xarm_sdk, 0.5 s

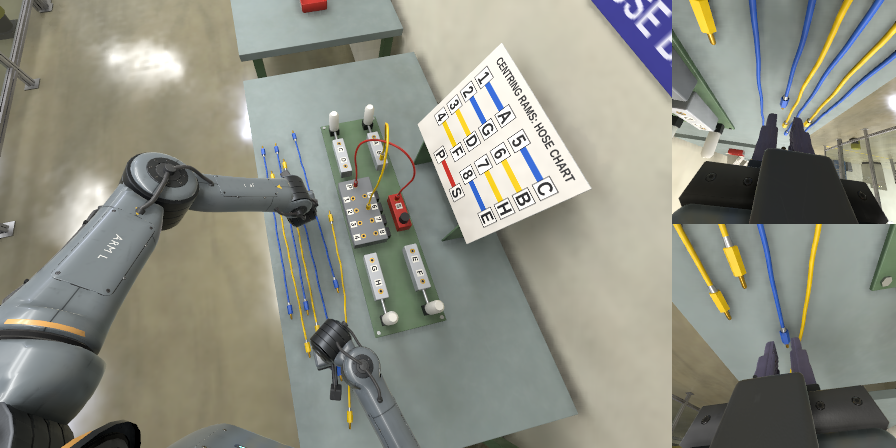R 160 -2 65, -23 -13 -96, 52 -85 -1, 20. L 584 258 78, 51 32 -80, -53 85 0, 20. Base. Camera 213 17 932, 35 11 -93, 29 -96 0
right.set_servo_cartesian([159.8, -2.2, 65.5, -179.7, 15.4, 31.6])
right.set_gripper_position(177)
left.set_servo_cartesian([584.3, 258.1, 77.8, 179.8, 37.2, -148.4])
left.set_gripper_position(177)
base.move(0.0, 0.0, 0.0)

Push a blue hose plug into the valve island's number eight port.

right.set_servo_cartesian([165.1, 1.0, 70.7, -179.9, 19.8, 31.6])
left.set_servo_cartesian([584.2, 257.4, 78.1, 180.1, 37.9, -148.2])
base.move(0.1, -0.2, 0.0)
